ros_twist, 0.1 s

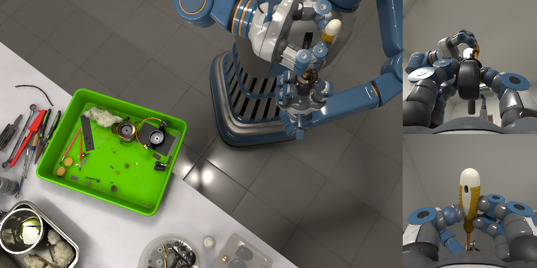R 423 -171 471, 53 84 9, 84 -51 -18, 11, tips 0 -18 107, 15 18 109, -16 15 108. L 424 -154 318, -1 -19 98, 27 94 19, 22, tips 0 23 115, 16 -22 116, -15 -23 117. Camera 687 -402 901, -31 4 -95, 14 99 0

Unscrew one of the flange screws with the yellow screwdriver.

right_twist: {linear: {x: 0.000, y: -0.005, z: 0.006}, angular: {x: 0.05, y: 0.01, z: -0.32}}
right_gripper: {position: 0.000}
right_thumb: {thumb_x: 0.000, thumb_y: 0.000, thumb_z: 0.000}
right_index: {index_x: 0.000, index_y: 0.000, index_z: 0.000}
right_middle: {middle_x: 0.000, middle_y: 0.000, middle_z: 0.000}
left_twist: {linear: {x: 0.022, y: 0.020, z: 0.003}, angular: {x: 0.07, y: -0.37, z: 1.99}}
left_gripper: {position: 0.007}
left_thumb: {thumb_x: 0.000, thumb_y: 0.000, thumb_z: 0.000}
left_index: {index_x: 0.000, index_y: 0.000, index_z: 0.000}
left_middle: {middle_x: 0.000, middle_y: 0.000, middle_z: 0.000}
